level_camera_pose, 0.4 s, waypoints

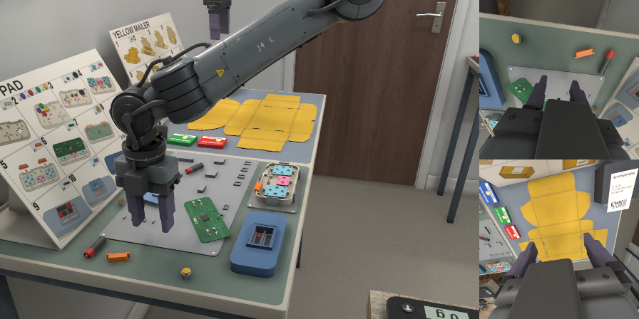R -59 213 1283, 0 100 0, 24 0 97, 94. L -152 420 596, 0 100 1, -95 0 31, 47. Base. Camera 470, 0 45 89, 100 0 0
R485553571500600500524500597094 L462605399500600501405500531047 B500500500

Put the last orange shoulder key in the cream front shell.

L448606387500600500401500488047
